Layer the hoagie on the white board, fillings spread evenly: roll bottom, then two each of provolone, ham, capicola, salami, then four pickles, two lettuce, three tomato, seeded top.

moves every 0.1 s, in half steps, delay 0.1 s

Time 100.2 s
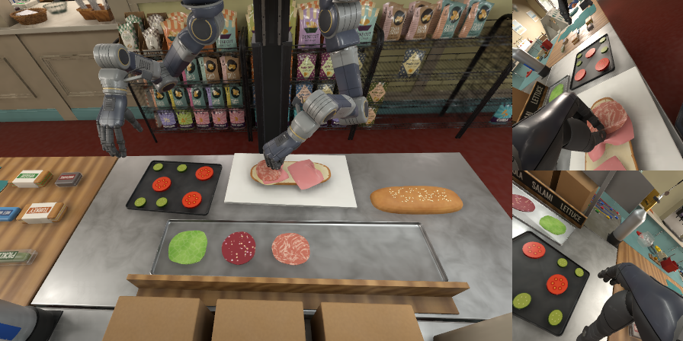C548 R399616388500600500489500401096t515488623i521606624m504606625r487607622l472604602e400610477 L510641381500600500597500523000t514461625i516448626m506455563r490457556l478458551e581627434

L505498503t501493497i501508497m500500501r500500501l500500501
L507498504t501501499i500498500m500501505r500502503l501502502
L508500502t501511500i499487500m500501509r500502506l501501505
L508500502t501514500i499484500m500501509r500502509l500502505
L510500503t501514500i499485499l500501503
L510498503t500510500i499492500m500500503l500500502
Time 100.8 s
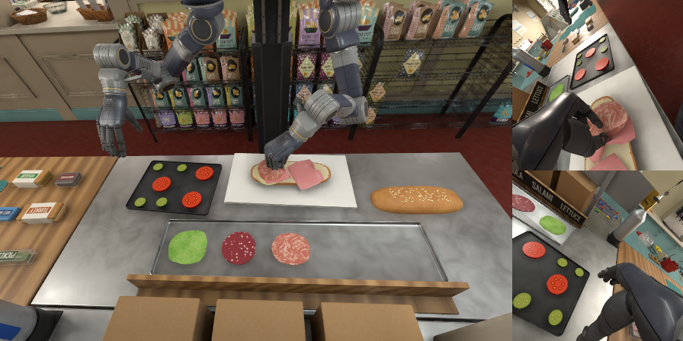C548 R399616388500600500489500401096t515488623i521606624m504606625r487607622l472604602e400610477 L511641382500600500597501523007t515469624i516438626m506456571r490460562l478460555e581628435

L510498503t500506500i499497500l500500502
L507500504t500503500
L505500503t500499500
Lt500498500l501500501
hold
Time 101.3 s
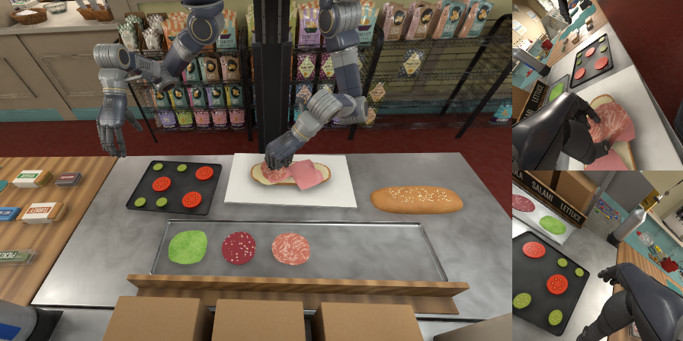C548 R399616388500600500489500401096t515488623i521606624m504606625r487607622l472604602e400610477 L513641382500600500597500523019t515477624i515430625m506456574r490460566l478460558e582628436

hold
L501480498500494500500t499496500i500505500l500501501
L503464490500486500500
L506460466500478500500t500496500i500506500
L508466442500472500500t500496500i500506500
L514478420500470500500i500506500
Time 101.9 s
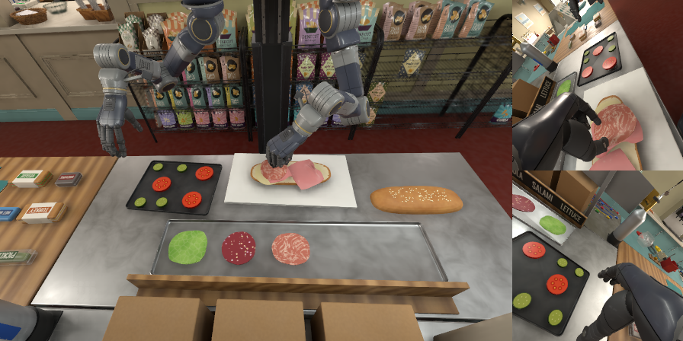C548 R399616388500600500489500401096t515488623i521606624m504606625r487607622l472604602e400610477 L514635379500600500595500532012t515473624i515435626m506456574r490460566l478461559e582626432

L514492409500470500500t500496500i501506500
L514498404500472500500t500496500i501506500e501468454
L516500405500472500500t500496500e500468456
L516500405497470501500t500496500e493470459
L513500406497470501500t500496500
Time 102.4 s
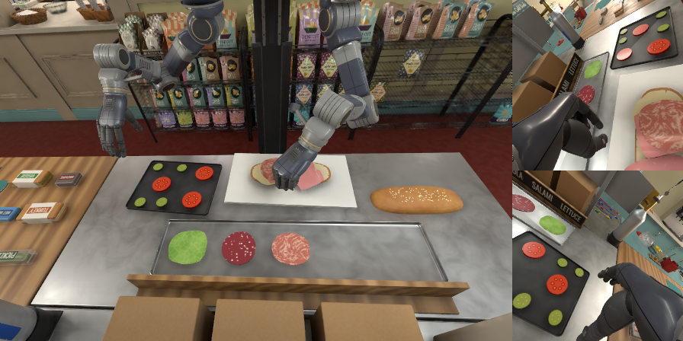C548 R399616388500600500489500401096t515488623i521606624m504606625r487607622l472604602e400610477 L517632354500600501582499557002t515467624i516443626m506456574r490460566l478461559e582618419

L514502404498470499500t500499500i500501499
L515508407500470500500t501496499i501505498m500500499r500500499l500500499
L514520420497472501500t500498500i500499500m500500501r500500501l501500500
L511532437497472501500
L509538461498476499500i499497501m500500501r500500501l500500501
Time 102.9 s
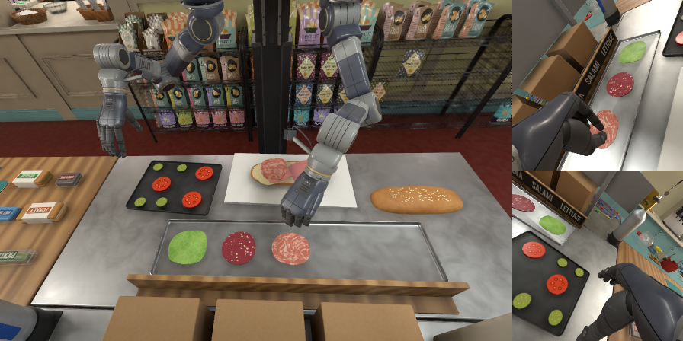C548 R399616388500600500489500401096t515488623i521606624m504606625r487607622l472604602e400610477 L520635328500600501563499577000t515462624i517447624m506456574r490460566l479461559e577609408

L506536482498482499500
L503524495498488499500
L502508501
hold
hold
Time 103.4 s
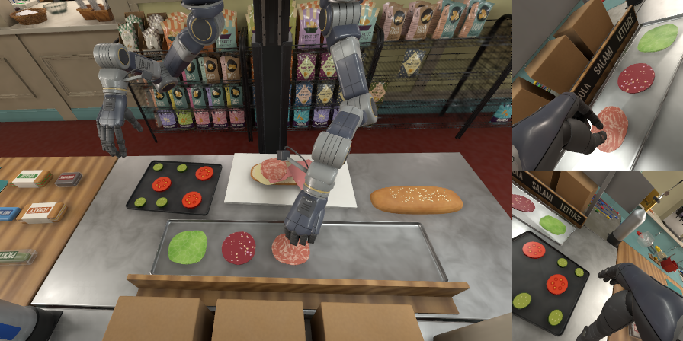C548 R399616388500600500489500401096t515488623i521606624m504606625r487607622l472604602e400610477 L521642322500600500551500586000t515462624i516444626m506456575r490460566l478461560e575610408

Lt499509500
Lt498517501
Lt498519501
Lt497521500
Lt498514499
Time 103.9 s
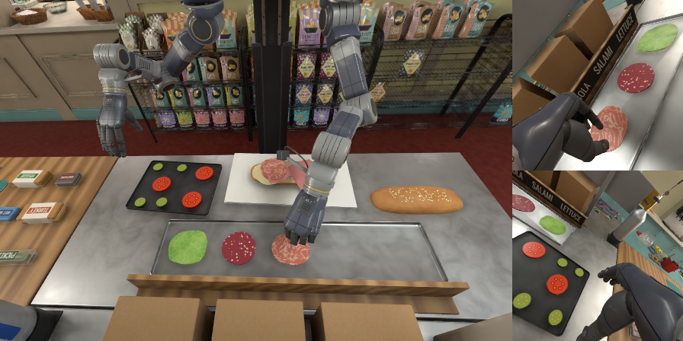C548 R399616388500600500489500401096t515488623i521606624m504606625r487607622l472604602e400610477 L521642322501600500551500586017t513482625i516444626m506456575r490460566l478461560e575610408

hold
hold
hold
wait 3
L502512501499500502500
L503528502
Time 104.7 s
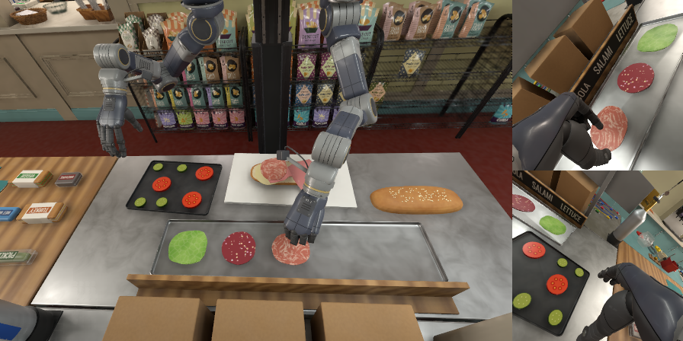C548 R399616388500600500489500401096t515488623i521606624m504606625r487607622l472604602e400610477 L521642322501600500551500586025t512490624i516444626m506456575r490460566l478461560e575610408

L503536502499500502500
L503534502
L502526501
L502514501499500502500
L501504503
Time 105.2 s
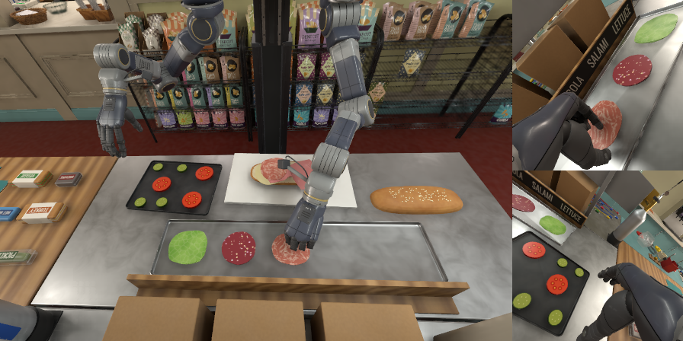C548 R399616388500600500489500401096t515488623i521606624m504606625r487607622l472604602e400610477 L521650322500600500551500586025t512490624i516444625m506456575r490460566l478461560e574613411

L502504504
hold
hold
Lt503482500
hold
Lt502485500
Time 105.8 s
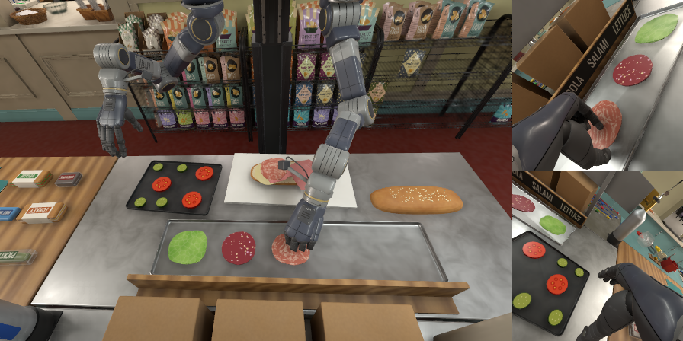C548 R399616388500600500489500401096t515488623i521606624m504606625r487607622l472604602e400610477 L521651322499600499551502586021t512487624i516445625m506456575r490460566l478461560e574613411

Lt503485499
Lt503485498
Lt503485498
Lt500498499
Lt499507501
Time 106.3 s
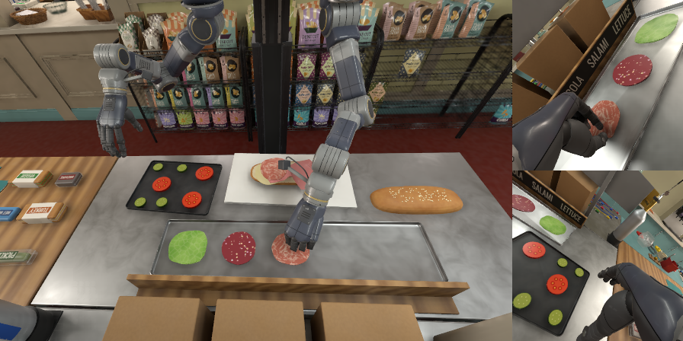C548 R399616388500600500489500401096t515488623i521606624m504606625r487607622l472604602e400610477 L521651322499600499551502586000t516463623i516445625m506456575r490460566l478461560e574613411

Lt498510501
hold
hold
hold
Lt498511500
Lt497521500
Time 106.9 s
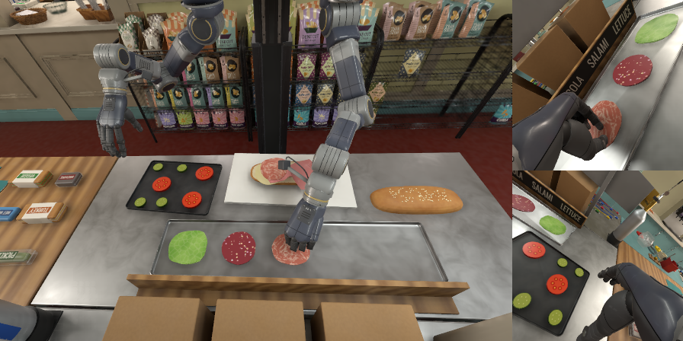C548 R399616388500600500489500401096t515488623i521606624m504606625r487607622l472604602e400610477 L521651322499600499551502586004t515470624i516445625m506456575r490460566l478461560e574613411

hold
hold
hold
hold
hold
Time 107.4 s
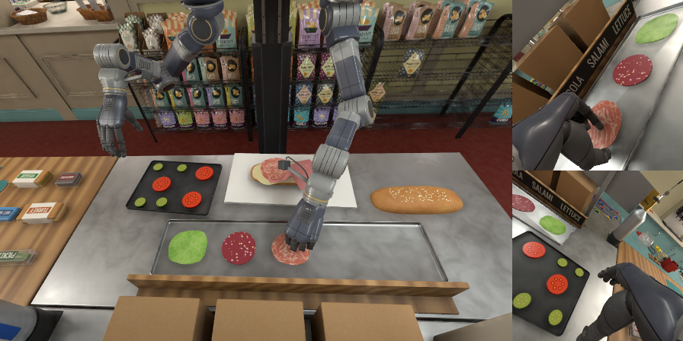C548 R399616388500600500489500401096t515488623i521606624m504606625r487607622l472604602e400610477 L521651322499600499551502586024t512490624i516445625m506456575r490460566l478461560e574613411

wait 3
L502504504498500499500
L502504504497500501500
hold
hold
L502504504499500502500
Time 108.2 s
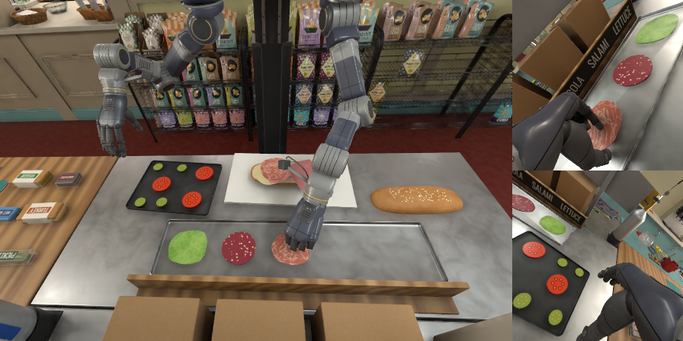C548 R399616388500600500489500401096t515488623i521606624m504606625r487607622l472604602e400610477 L521651322498600497551503586025t512491624i516445625m506456575r490460566l478461560e574614412

L502504504496500502500t500499501
hold
Lt501497501
Lt502497501
hold
Lt503488500
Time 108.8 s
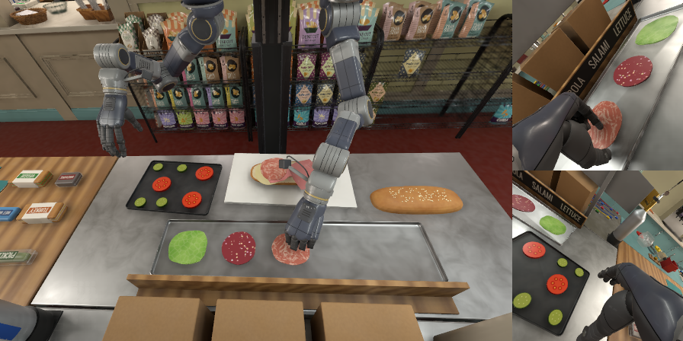C548 R399616388500600500489500401096t515488623i521606624m504606625r487607622l472604602e400610477 L521650322498600496551505586025t512490625i516444625m506456575r490460566l478461560e575614413

Lt503480500
hold
hold
hold
hold
hold
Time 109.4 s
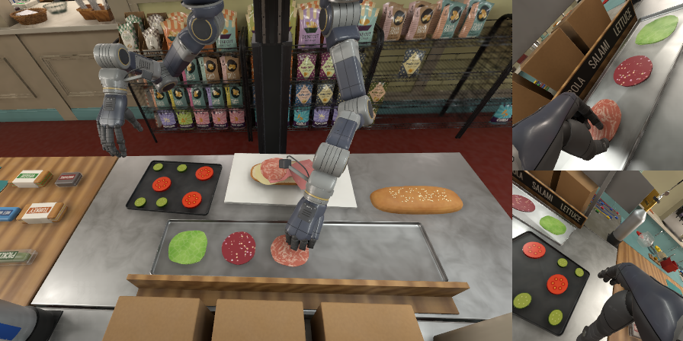C548 R399616388500600500489500401096t515488623i521606624m504606625r487607622l472604602e400610477 L521650322498600496551505586008t514474625i516444625m506456575r490460566l478461560e575614413

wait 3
Lt501492499i501505500
hold
Li501506499
Lt500494500i500506499
Lt500494500i500504499
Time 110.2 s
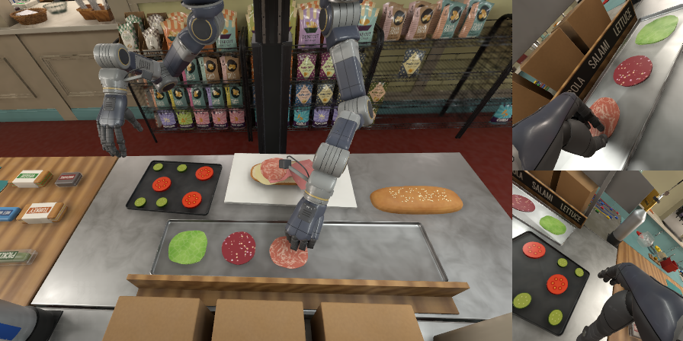C548 R399616388500600500489500401096t515488623i521606624m504606625r487607622l472604602e400610477 L521650322497600496551505586000t515467625i517449626m506456575r490460566l478461560e575615413

Lt500494500
Lt500493499
Lt500492499
Lt500492499
Lt500492499
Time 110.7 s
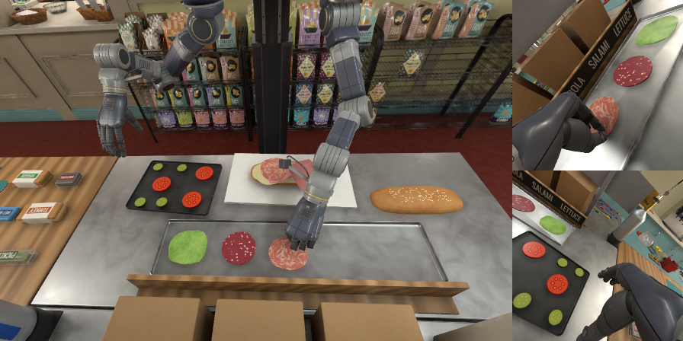C548 R399616388500600500489500401096t515488623i521606624m504606625r487607622l472604602e400610477 L521650322497600496551505586000t515463625i517451625m506456575r490460566l478461560e575615413

Lt500492499
Li500501500
Lt501491497i501506498m500500499r500500499l501500499
Lt502487495i502511496m500500497r500500497l501500497
L502504501t502486495i502512496
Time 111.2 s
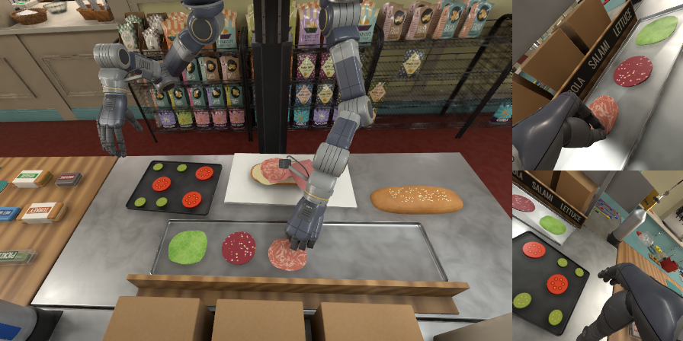C548 R399616388500600500489500401096t515488623i521606624m504606625r487607622l472604602e400610477 L521650322497600496551505586000t514460626i517449625m506456574r490460566l479461559e575615413

L502500501t502485495i502512495m500500497r500500497l501500497
L502488501m500500497r500500497l501499497e507492492
L502470501m500500497r500500497
L502450504500508500500m500500497r500500497l500500498
L502436508500520500500m500500497r500500497l500500498
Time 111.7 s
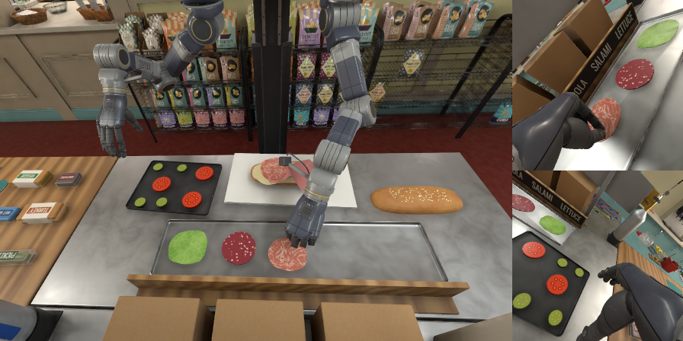C548 R399616388500600500489500401096t515488623i521606624m504606625r487607622l472604602e400610477 L521646322497600496552505585000t514459625i517450625m506456569r490460561l479460555e576613412

L503428515500530500500m500500497l500500498
L503432527500532500500t502492497i501506498m500500497r500499497l500499498
L504440541500532500500t501495498i501503499r499498499l500499500
L502452557502532501500i501503499m500500501r499498501l500499501
L502464564502532501500m500500503r500499502l500500502
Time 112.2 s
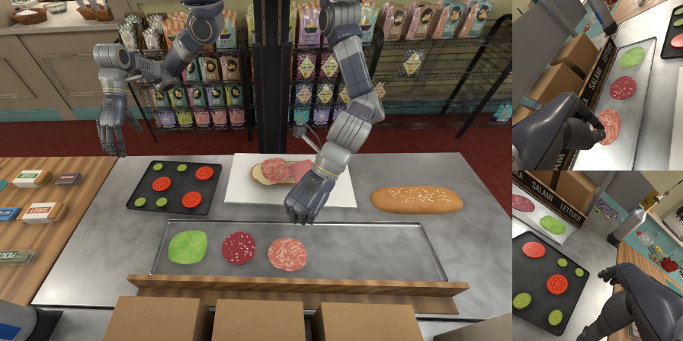C548 R399616388500600500489500401096t515488623i521606624m504606625r487607622l472604602e400610477 L522629329497600496573505568000t514459625i517449626m506456565r490459558l479460553e580609409

L502478564500532500500t501494498r500500502
L503488548500524500500
L501496522502512501500t501495498
L501500505
hold
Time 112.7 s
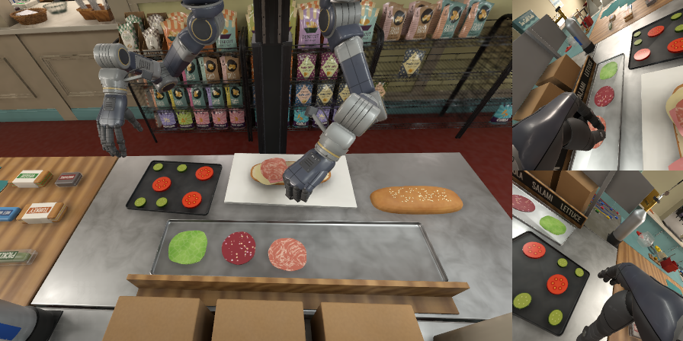C548 R399616388500600500489500401096t515488623i521606624m504606625r487607622l472604602e400610477 L522625341496600497586505551000t514459624i517448626m506456568r490459560l478460554e583611411

hold
L500498496500492500500i501503499
L497498485501482498500t501495498
L496498475501474498500e494490490
L494500466500468500500e492488486
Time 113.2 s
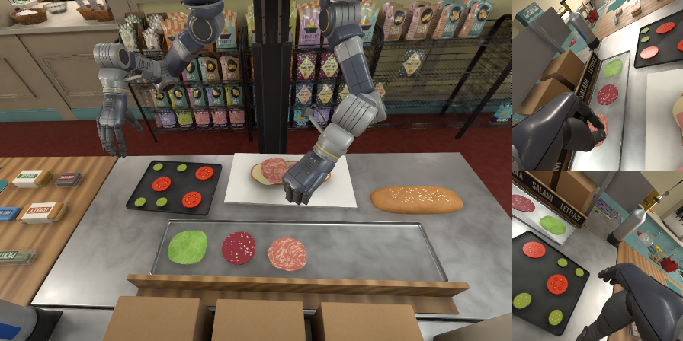C548 R399616388500600500489500401096t515488623i521606624m504606625r487607622l472604602e400610477 L521625338497600498581504559000t514459624i518448626m506456568r490459560l478460554e582610411

L490500457500466500500
L490500450501466498500
L490502450501466498500
L490508453500466500500
L492522461500466500500
